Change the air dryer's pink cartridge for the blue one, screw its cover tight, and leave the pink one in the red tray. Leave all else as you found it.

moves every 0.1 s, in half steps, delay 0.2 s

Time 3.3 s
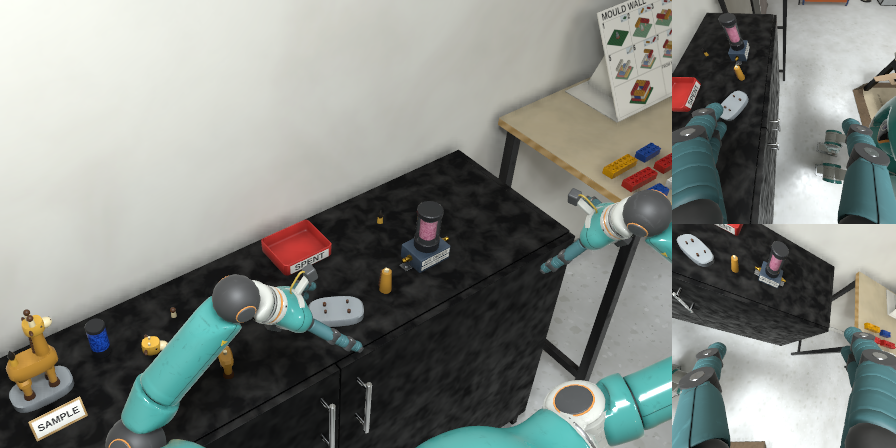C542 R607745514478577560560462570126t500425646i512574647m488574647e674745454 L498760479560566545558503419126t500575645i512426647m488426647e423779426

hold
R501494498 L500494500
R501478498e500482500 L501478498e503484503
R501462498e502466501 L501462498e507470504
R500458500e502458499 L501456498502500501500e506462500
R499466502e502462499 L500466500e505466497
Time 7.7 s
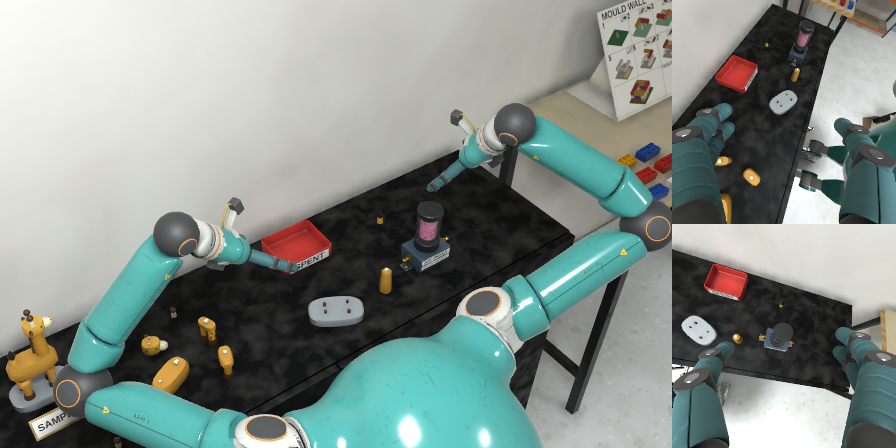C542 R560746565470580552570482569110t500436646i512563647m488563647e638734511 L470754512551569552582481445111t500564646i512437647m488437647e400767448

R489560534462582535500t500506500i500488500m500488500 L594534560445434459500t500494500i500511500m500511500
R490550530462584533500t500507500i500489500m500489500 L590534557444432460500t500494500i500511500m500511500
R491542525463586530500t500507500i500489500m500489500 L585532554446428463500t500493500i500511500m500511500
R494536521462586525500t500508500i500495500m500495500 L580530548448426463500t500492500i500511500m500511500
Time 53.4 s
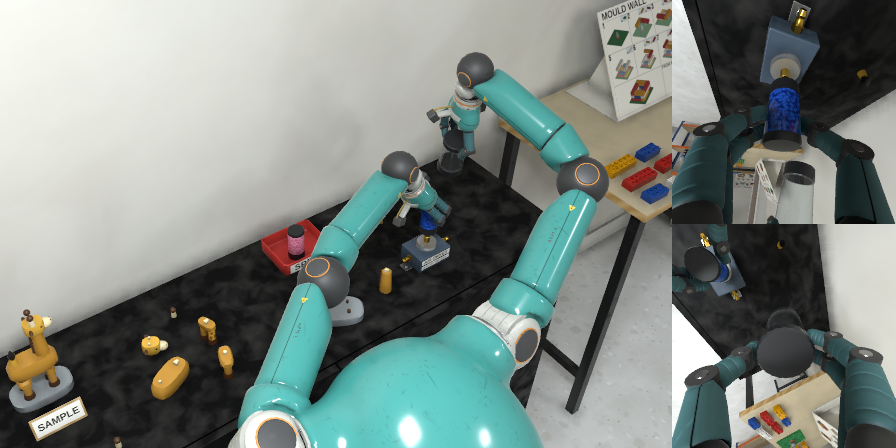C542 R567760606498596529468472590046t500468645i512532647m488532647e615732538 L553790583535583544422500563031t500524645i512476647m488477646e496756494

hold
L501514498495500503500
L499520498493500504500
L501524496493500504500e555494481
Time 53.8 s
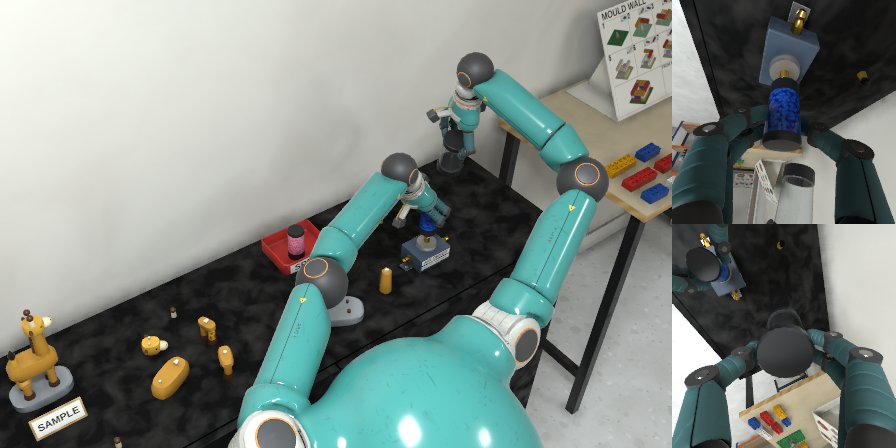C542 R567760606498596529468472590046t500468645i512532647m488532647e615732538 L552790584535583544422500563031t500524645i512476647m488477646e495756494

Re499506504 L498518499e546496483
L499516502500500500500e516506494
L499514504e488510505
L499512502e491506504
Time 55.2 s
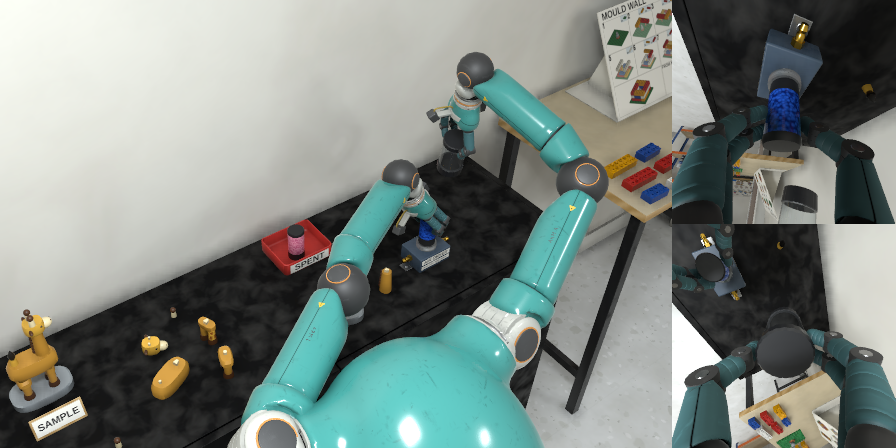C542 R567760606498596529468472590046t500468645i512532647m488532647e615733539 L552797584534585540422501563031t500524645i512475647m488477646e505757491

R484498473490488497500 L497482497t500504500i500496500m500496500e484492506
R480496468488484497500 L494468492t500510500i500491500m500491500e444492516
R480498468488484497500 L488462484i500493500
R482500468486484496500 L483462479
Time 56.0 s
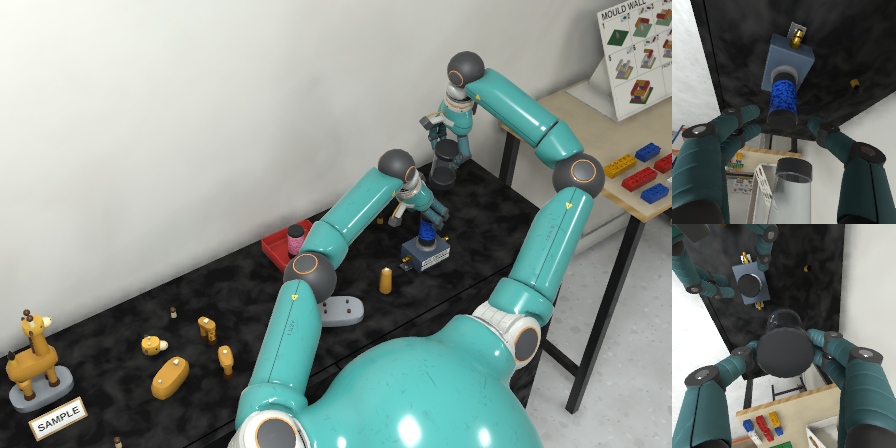C542 R562760596497599517452484586046t500468645i512532647m488532647e613730538 L549787579533585541422501562053t500536646i512465647m488466647e488754495

R473500454483478495500 L451480433502502499500
R473508454483478495500 L444478423
R480528466488484497500 L441476418501502498500
R490546483494492498500 L446478424502502499500
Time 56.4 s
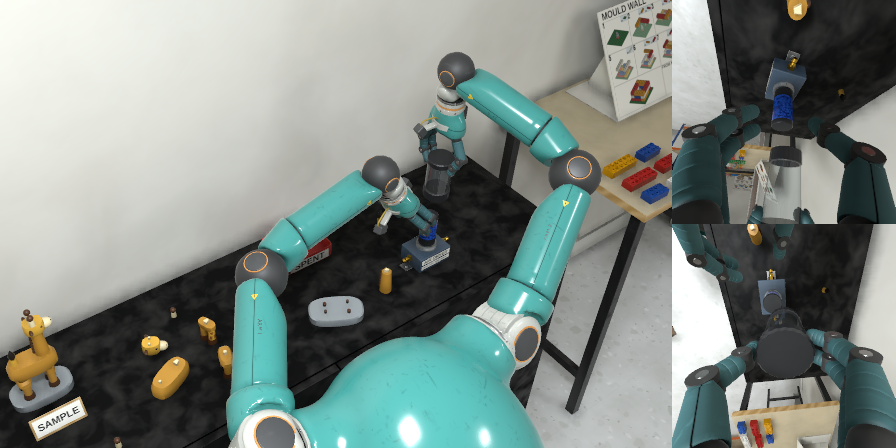C542 R557760587499600506440494580046t500468645i512532647m488532647e610728538 L540782568534584543422500562054t500536646i512465647m488465647e466753496

R499556496 L457482437
R500560500 L471488455500500500500
R502566501 L487492478
R502568501
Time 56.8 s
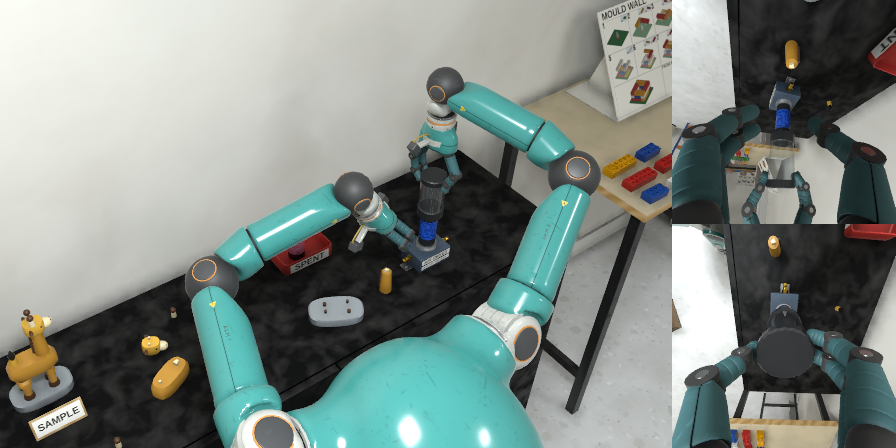C542 R554768582501600500433500575046t500468645i512532647m488532647e611730539 L528778552535583544422500563054t500536646i512465647m488465647e446753491

R502564501
R501552498
R500532500
R500518500
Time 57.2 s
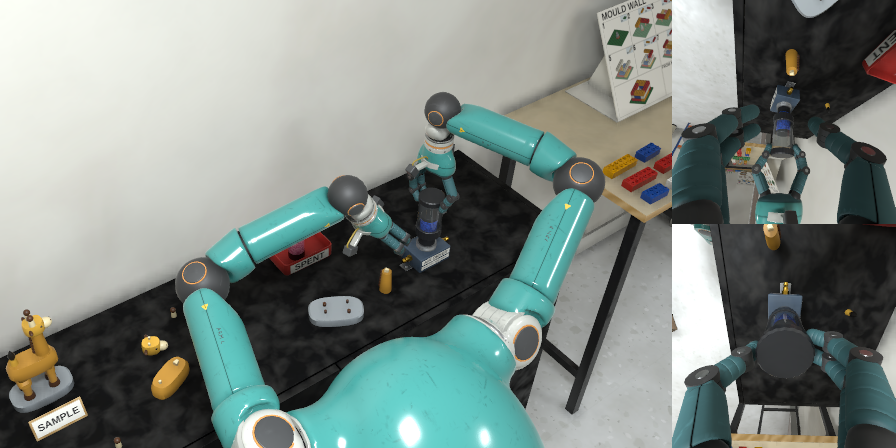C542 R554783582501600500434500575046t500468645i512532647m488532647e615735540 L527777549535583544422500562054t500536646i512465647m488465647e444753490

R500510500
R500508500
hold
hold
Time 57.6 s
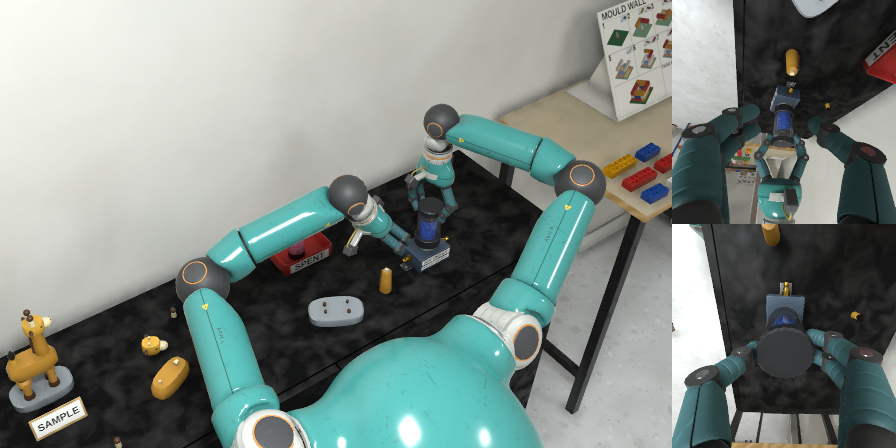C542 R554788582500600500434500575046t500468645i512532647m488532647e616736540 L527777549535583544422500562054t500536646i512465647m488465647e444753490

R500500500499544502500
R500500500499590502500
R500500500500610500500
R500500500500612500500
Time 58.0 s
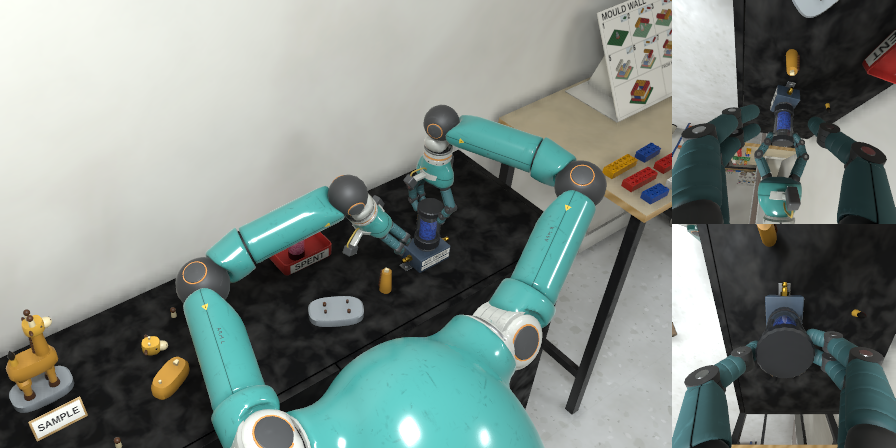C542 R554788582500600500443500582046t500468645i512531647m488532647e616736540 L527777549535583544422500563054t500536646i512465647m488465647e444753490

R499500502500610500500e500500500
R499500502499610502500
R501500502499612502500
R502500501500612500500
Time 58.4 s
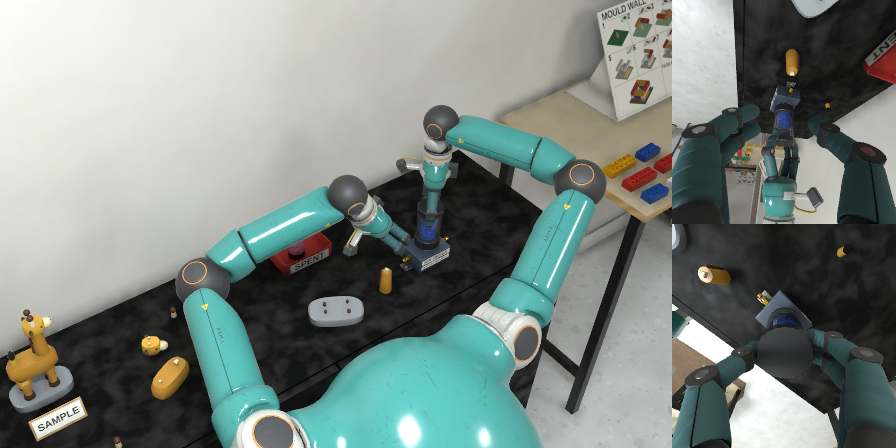C542 R554788582500600500521500598046t500468645i512531647m488531647e615736540 L527777549535583544422500563054t500536646i512465647m488465647e444753490

R501500502500610500500 L500500500
R501500502500610500500
R502500501499612502500
R502500501499612502500
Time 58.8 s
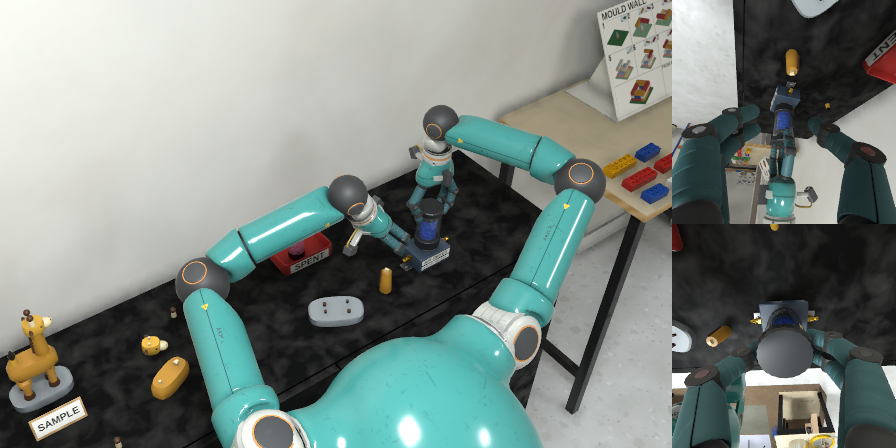C542 R554788582500600500586500551046t500468645i512531647m488531647e615735540 L527777549535583544422500563054t500536646i512465647m488465647e444753490

R502500501500610500500 L500500500
R502500501500610500500
R504500501499612502500e502500499
R504500501499612502500
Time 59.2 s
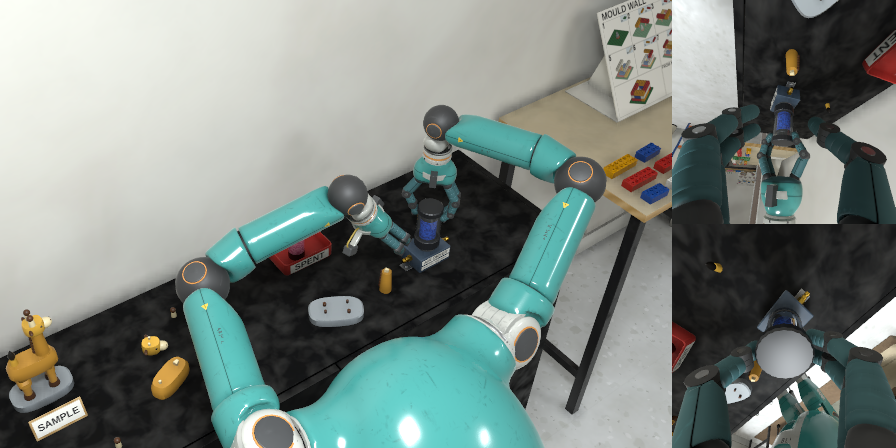C542 R554789582500600500596500471046t500468645i512531647m488531647e615733539 L527777549535583544422500563054t500536646i512465647m488465647e444753490

R502500501500612500500
R502500499500610500500
R502500499500610500500
R502498499500610500500
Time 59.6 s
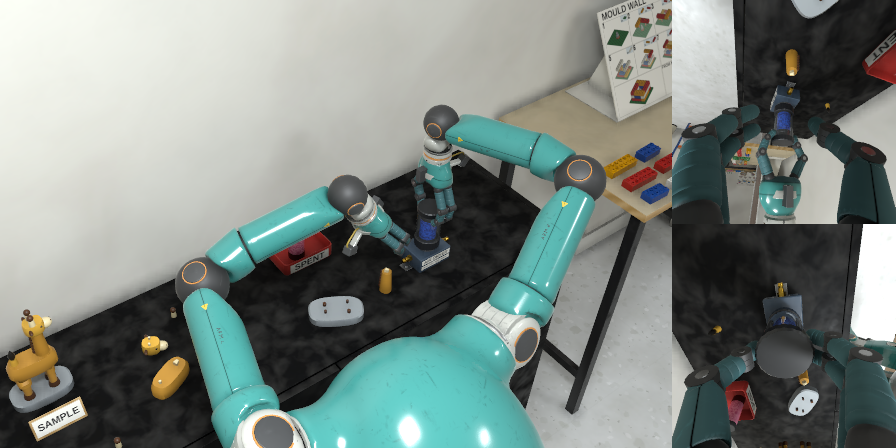C542 R554789582500600500543500410046t500468645i512531647m488531647e614731538 L527777549535583544422500563054t500536646i512465647m488465647e444753490

R502498499500612500500e500492494
R502500499502612501500
R502500499502610501500
R502498499500610500500
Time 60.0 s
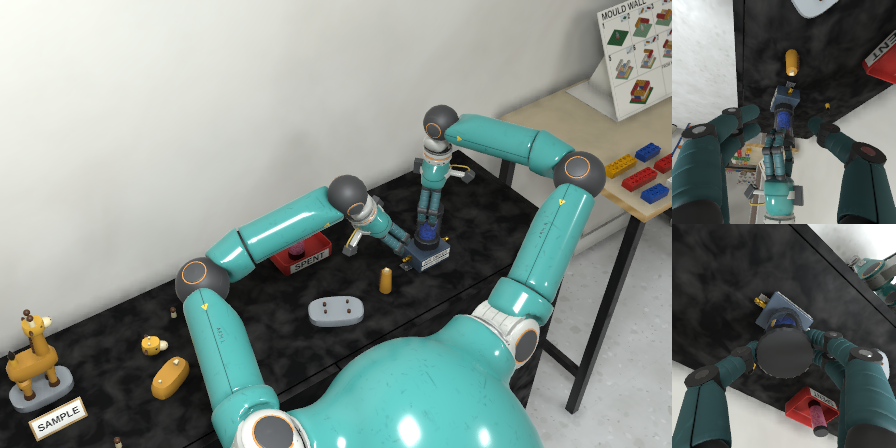C542 R554789582500600500463500407046t500468645i512531647m488531647e613729537 L526777549535583544422500563054t500536646i512465647m488465647e444753490

R501498498500612500500
R501498498500610500500
R501498498500610500500
R501498498500604500500
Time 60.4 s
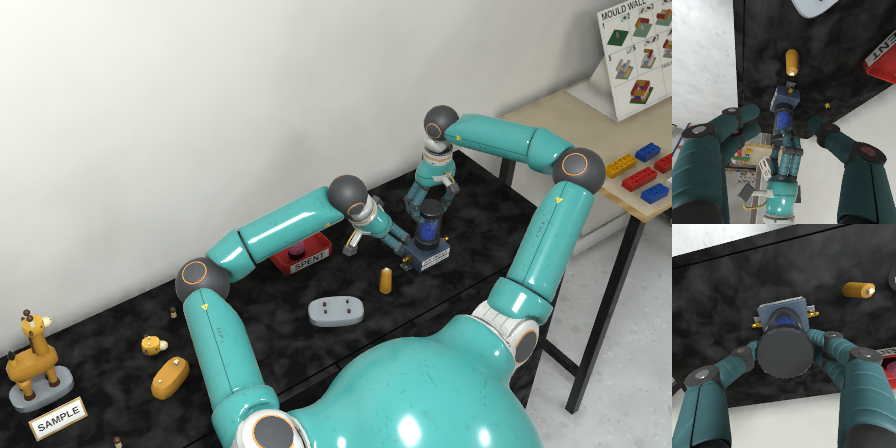C542 R554789582500600500407500464046t500468645i512531647m488531647e611724535 L527777549535583544422500563054t500536646i512465647m488465647e444753490

R501498498500566500500
hold
hold
hold
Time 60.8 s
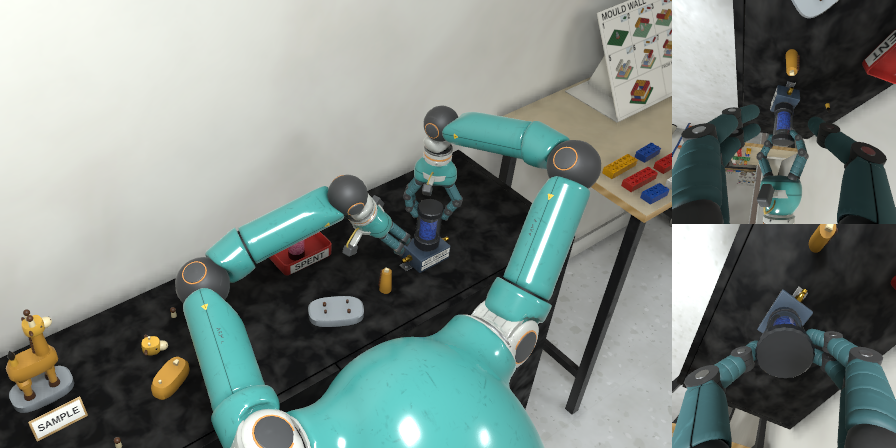C542 R554789582500600500405500532046t500468645i512531647m488531647e607718531 L527777549535583544422500563054t500536646i512465647m488465647e444753490

Rt500520495i500483496m500485497
R500498500501498498500t500507499i500494499m500495499
R500498500500496500500t500499500i500501500m500501500
R500500500500490500500t500498500i500502500m500502500
R502500501500456500500t500497500i500503500m500503500
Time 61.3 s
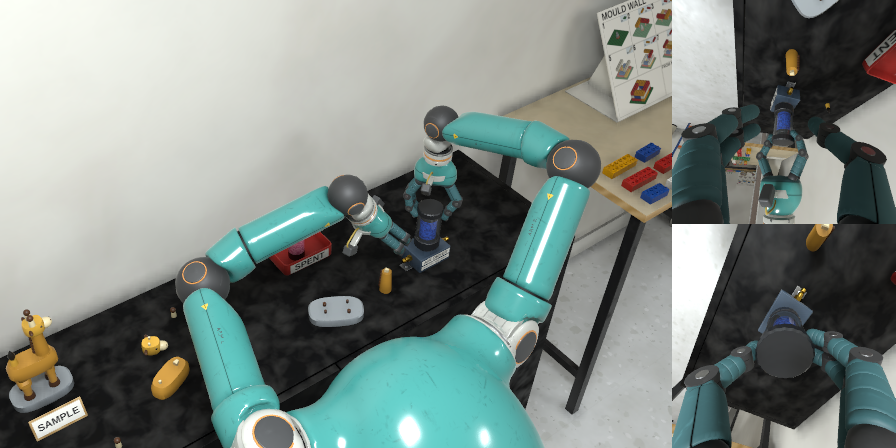C542 R554789582500600500405500532047t500467645i512532647m488532647e606718531 L527777549535583544422500563054t500536646i512465647m488465647e444753490

R502500501500418500500
R500500500500402500500i500502500m500502500
R500500500501400498500
R500500500501398498500
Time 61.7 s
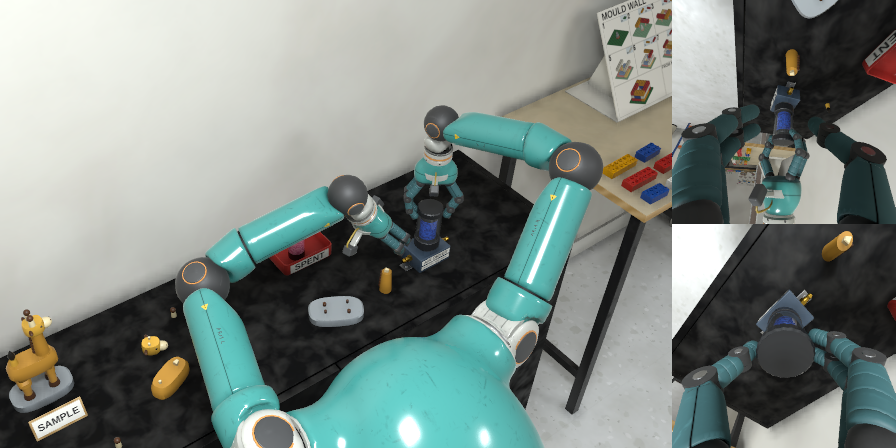C542 R554789582500600500400500500054t500464646i512535647m488535647e609721533 L527777549535583544422500563054t500536646i512465647m488465647e444753490

R500500500500398500500t500499500
R499500502500398500500
R499500502500398500500
R500500500500398500500
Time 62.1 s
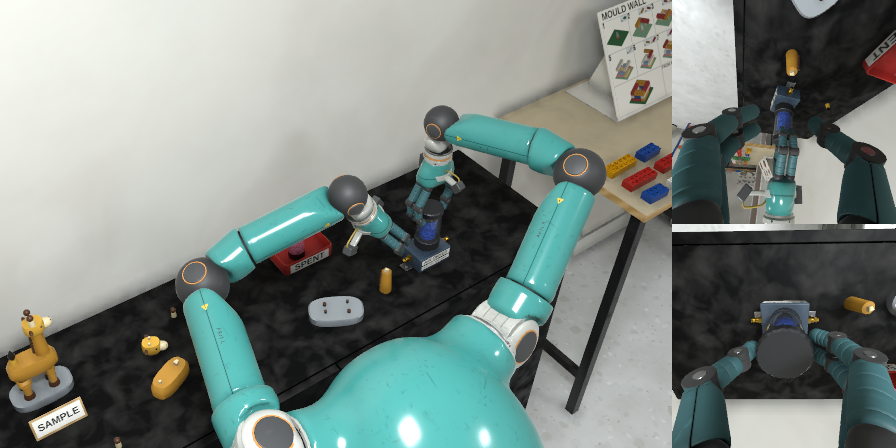C542 R554789582500600500427500432055t500464646i512536647m488536647e612726536 L527777549535583544422500563054t500536646i512465647m488465647e444753490

R500502500501398498500
R498500499501398498500
R498500499500398500500
R499500502500398500500
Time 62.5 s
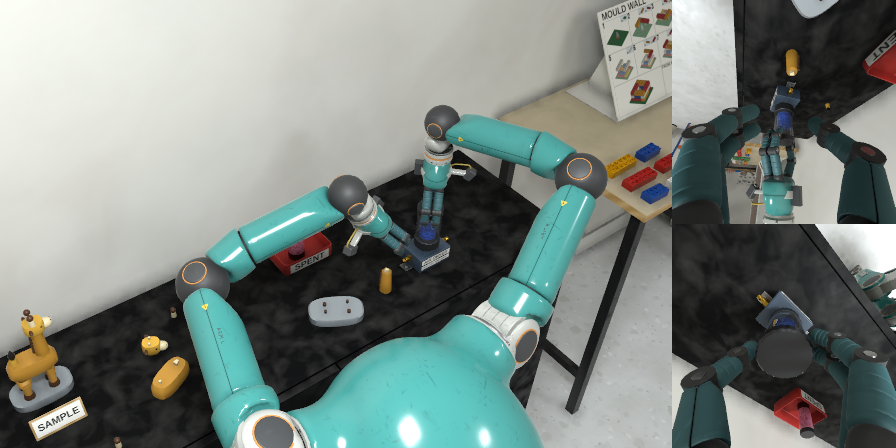C542 R554789582500600500495500400056t500463646i512536647m488536647e614730537 L527777549535583544422500563054t500536646i512465647m488465646e444753490

R500500500500398500500
R498500499500398500500
R500500500500398500500
R500500500501398498500
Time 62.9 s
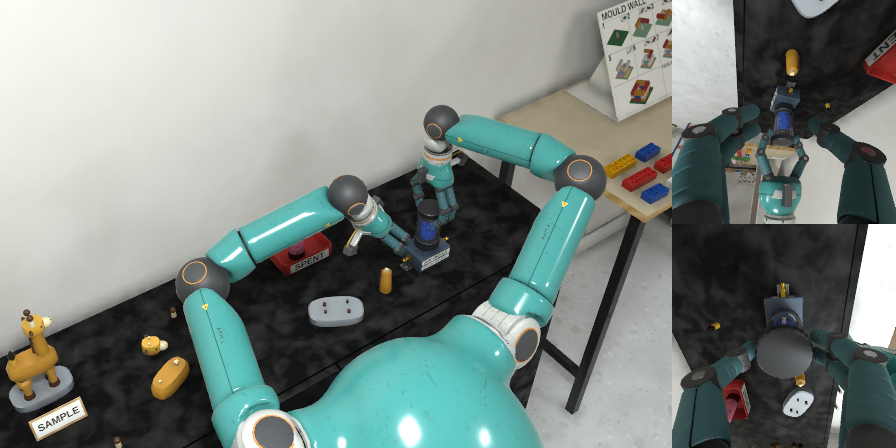C542 R554789582500600500565500424056t500463646i512536647m488536647e614732539 L527777549535583544422500563054t500536646i512465647m488465647e444753490

R501500498501398498500
R501500498500398500500
R498500499500398500500
R500500500500398500500
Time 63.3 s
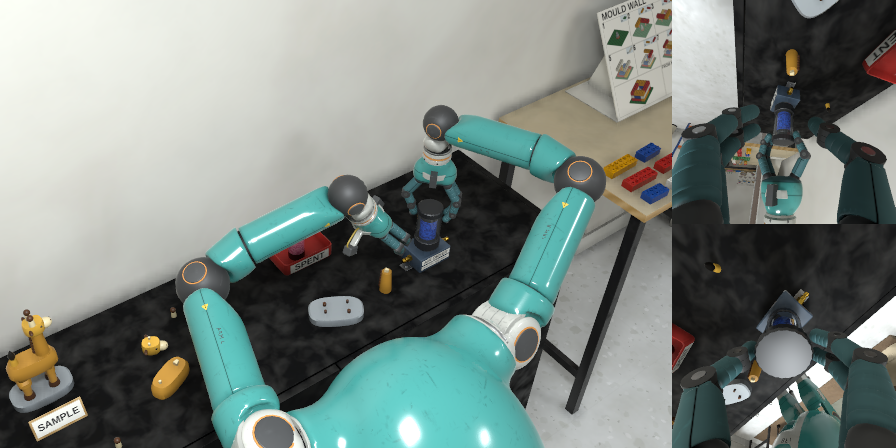C542 R554789582500600500599499490056t500463646i512536647m488536647e615733539 L527777549535583544422500563054t500536646i512465647m488465647e444753490

R501500498500398500500e505514505
R501500498500398500500
R502500501500404500500
R500500500500440500500
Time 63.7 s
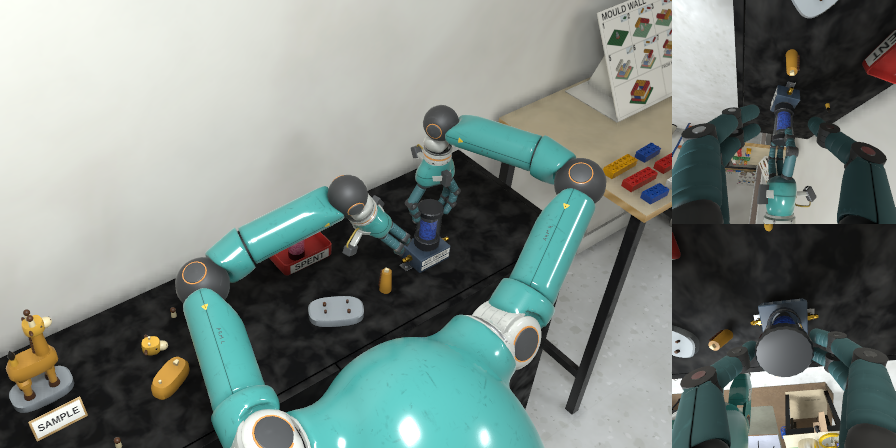C542 R554789582500600500579500562056t500463646i512536647m488536647e615735540 L527777549535583544422500563054t500536646i512465647m488465647e444753490

R500500500500478500500
hold
hold
R500500500500502500500t500504500i500496500m500496500
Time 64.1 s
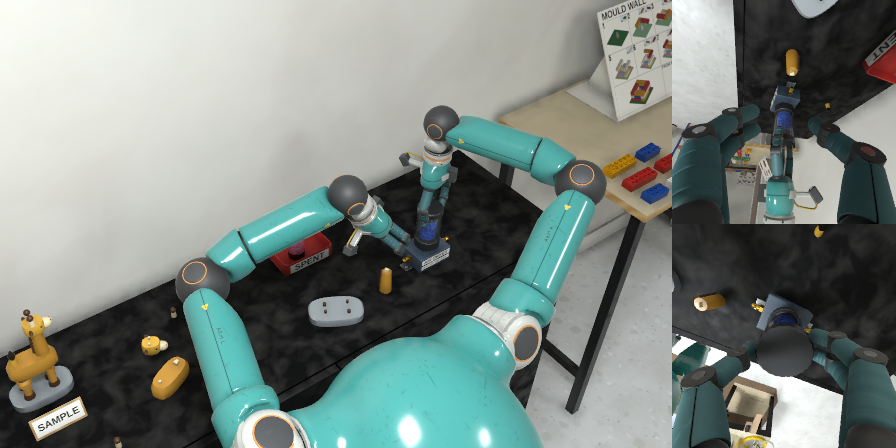C542 R554789582500600500543500590056t500463646i512536647m488536647e616736540 L527777549535583544422500563054t500536646i512465647m488465647e444753490

R500500500500504500500t500505500i500495500m500495500
R498500499500504500500t500505500i500495500m500495500
R498500499500510500500t500499500i500499500m500495500
R500500500500548500500t500505499i500496499m500496499
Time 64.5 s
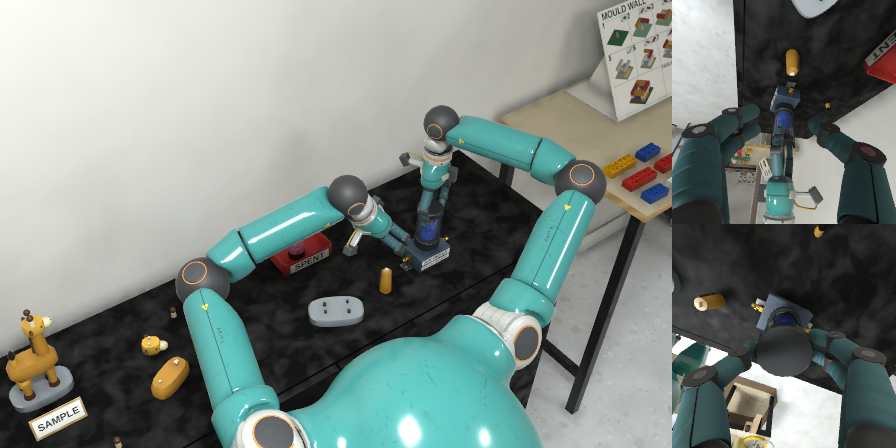C542 R554789582500600500544500590051t500465646i512534647m488534647e616736540 L527777549535583544422500563054t500536646i512465647m488465647e444753490

R500500500500588500500t500516496i500488497m500489497
R498500499500608500500t500526492i500481495m500482495
R498500501500610500500t500527491i500479495m500480495
R499500502499612502500t500527492i500479495m500479495
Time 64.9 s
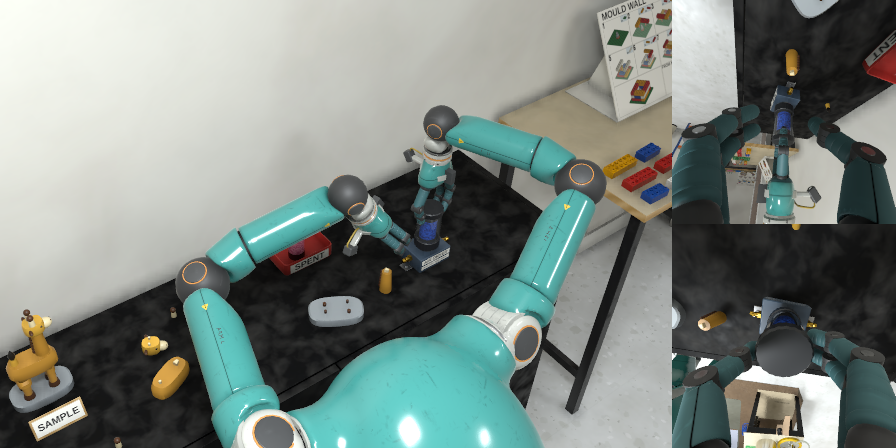C542 R554789582500600500572500569049t500466645i512533646m488532647e615735540 L527777549535583544422500563054t500536646i512465647m488465647e444753490

R501500502499612502500
R501500502500612500500i500479495e500500500
R501500502500612500500
R501500502501612502500
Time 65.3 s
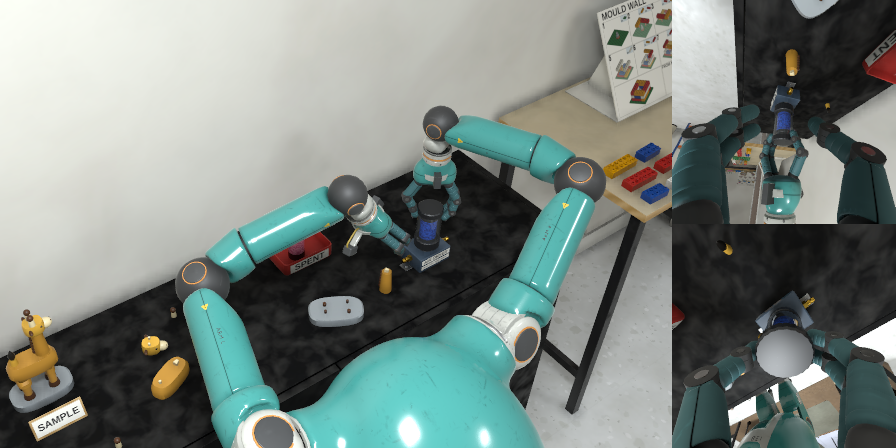C542 R554789582500600500600500494047t500468645i512532646m488531646e615733539 L527777549535583544422500563054t500536646i512465647m488465647e444753490

R501500502501610502500
R501500502500610500500
R502500501500612500500
R504500501502612501500
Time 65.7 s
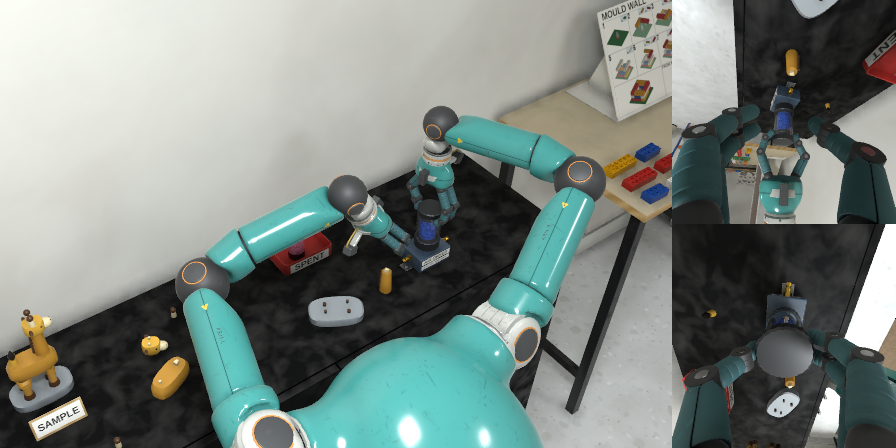C542 R554789582500600500563500422047t500467645i512532646m488531646e614733539 L527777549535583544422500563054t500536646i512465647m488465647e444753490

R504500501502610501500
R504500501500610500500
R502500499500612500500
R502500499502612501500e498488491
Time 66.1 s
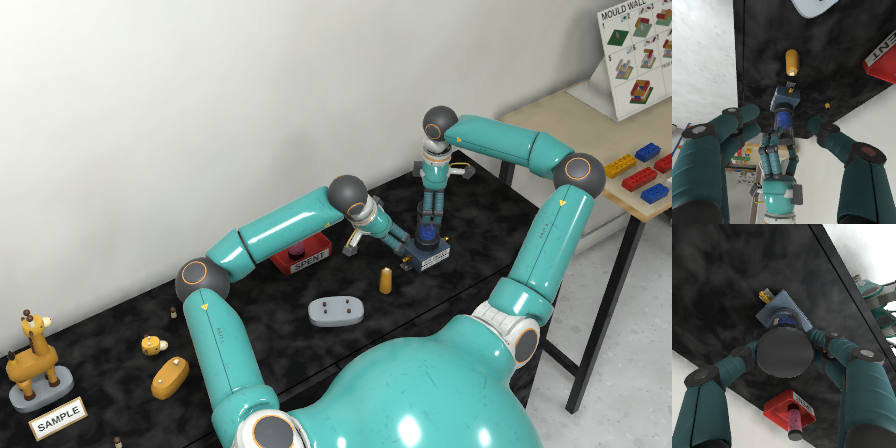C542 R554789583500600500486500401047t500468645i512532646m488531646e613729538 L527777549535583544422500563054t500536646i512465647m488465647e444753490

R502500499502610501500
R502500499500610500500
R502500499500612500500
R502500499500612500500
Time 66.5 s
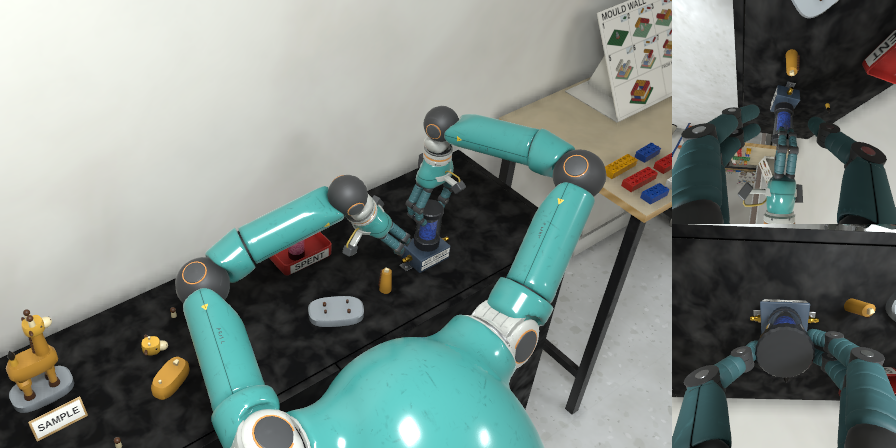C542 R554789583500600500418500443047t500468645i512532646m488531646e612726536 L527777549535583544422500563054t500536646i512465647m488465647e444753490

R503500497500604500500
R501500498501564498500
R501500498501524498500
hold
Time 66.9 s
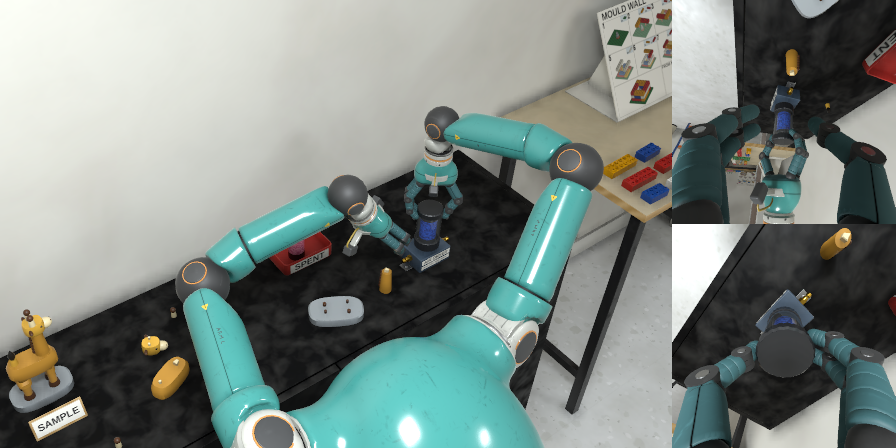C542 R554789582499600500402499521047t500468645i512533646m488532647e608720532 L527777549535583544422500563054t500536646i512465647m488465647e444753490

hold
R501500498498498499500t500520494i500483496m500483496
R501500498498496499500t500507499i500494499m500494499
Rt500499500i500501500m500501500
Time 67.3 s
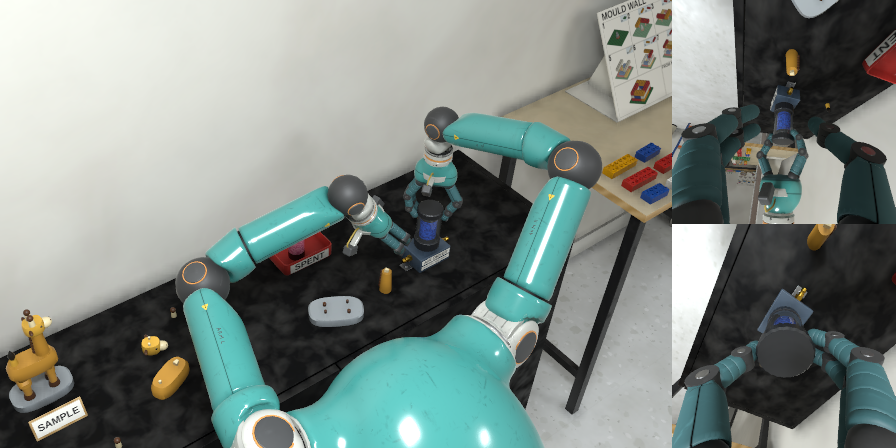C542 R554789582500600501405500531047t500468645i512533646m488532647e607718531 L527777549535583544422500563054t500536646i512465647m488465647e444753490

R501500498501490498500t500498500i500502500m500502500
R500500500501454498500t500497500i500503500m500503500
R500500500500418500500
R499500502500402500500i500501500
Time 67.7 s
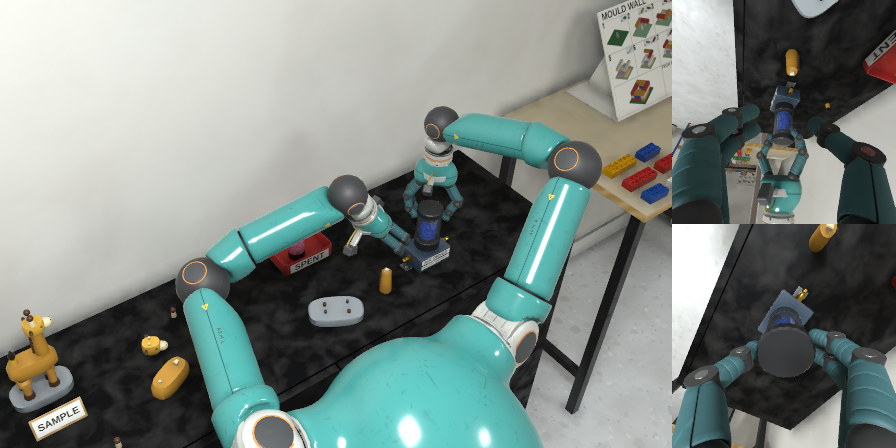C542 R554789582500600500404500527051t500466645i512535647m488534647e607719531 L527777549535583544422500563054t500536646i512465647m488465647e444753490

R499500502500398500500
R499500502500398500500t500499500
R500500500500398500500
R500500500500398500500t500499500
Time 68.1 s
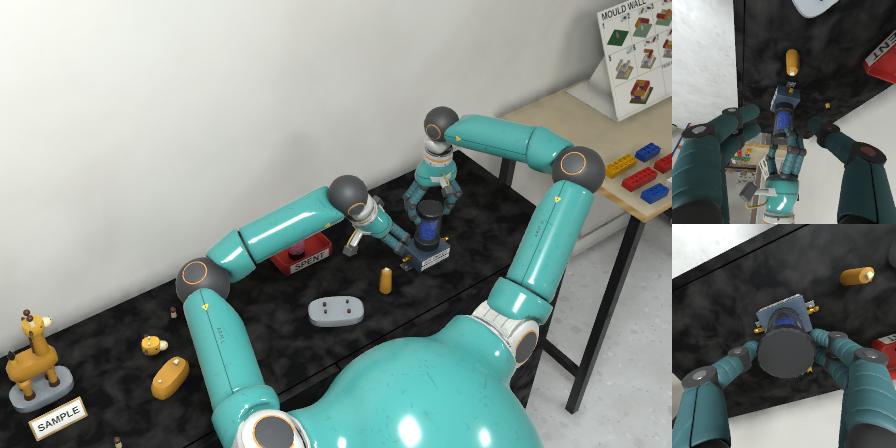C542 R554789582500600500408500461054t500464645i512536647m488536647e611724535 L527777549535583544422500563054t500536646i512465647m488465647e444753490

R500500500501398498500
R498500501501398498500
R498498501500398500500
R500500500500396500500
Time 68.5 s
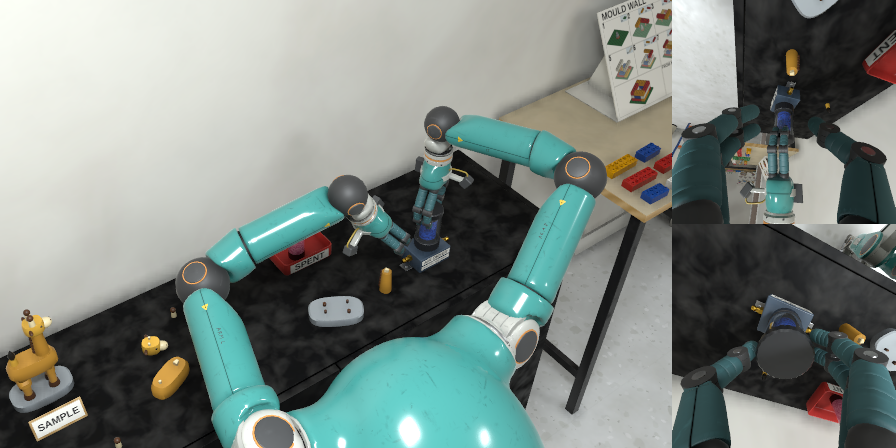C542 R554789582500600500460500408055t500464645i512536647m488536647e613729537 L527777549535583544422500563054t500536646i512465647m488465647e444753490

R500500500500396500500
R498500499500398500500
R498500499500398500500
R501500498500398500500
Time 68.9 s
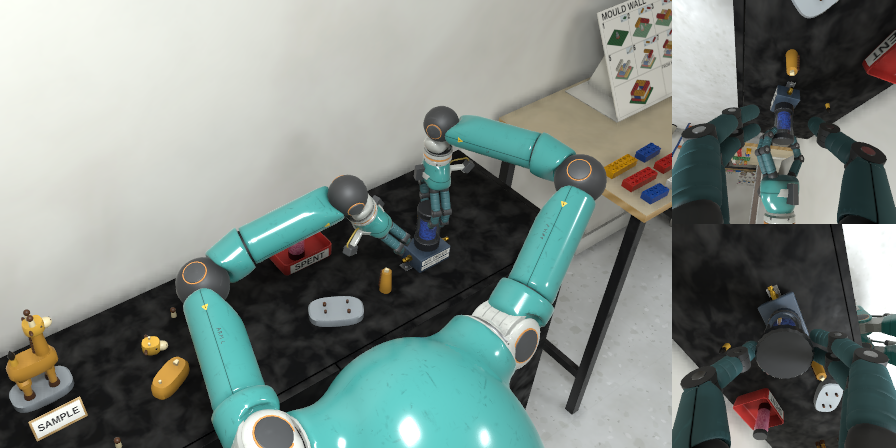C542 R554789582500600500536500407055t500463645i512536647m488536647e614731538 L527777549535583544422500563054t500536646i512465647m488465647e444753490

R500500500500398500500
R500500500500398500500
R501500498502398501500
R501500498502398501500
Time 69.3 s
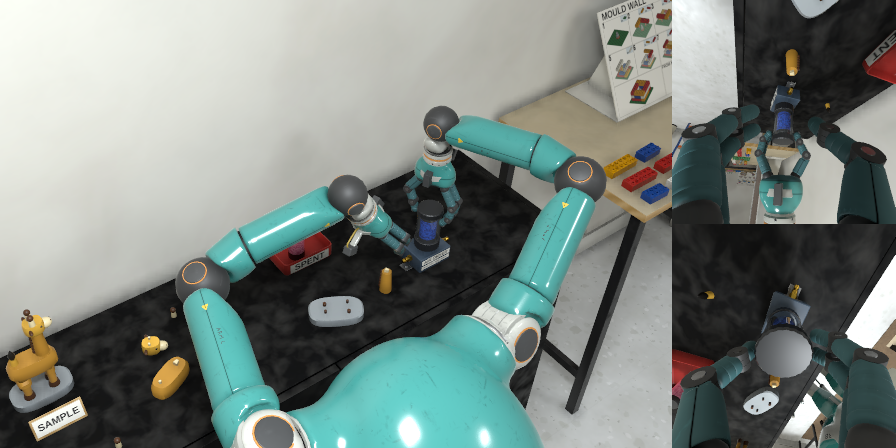C542 R554789582500600500590500457055t500463645i512536647m488536647e615733539 L527777549535583544422500563054t500536646i512465647m488465647e444753490

R500500500501398498500
R500500500501398498500
R498500499500396500500
R501500498500396500500
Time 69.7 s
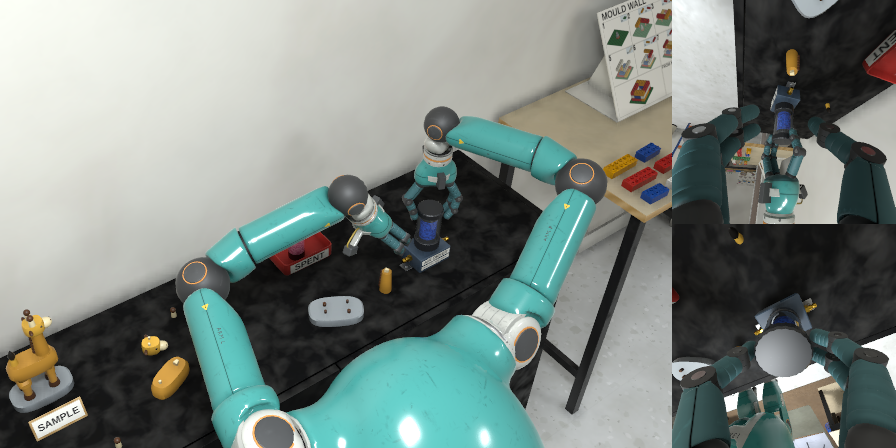C542 R554789582500600500595500531056t500463645i512536647m488536647e615734540 L527777549535583544422500563054t500536646i512465647m488465647e444753490

R502500499500404500500
R502500501500440500500
hold
hold
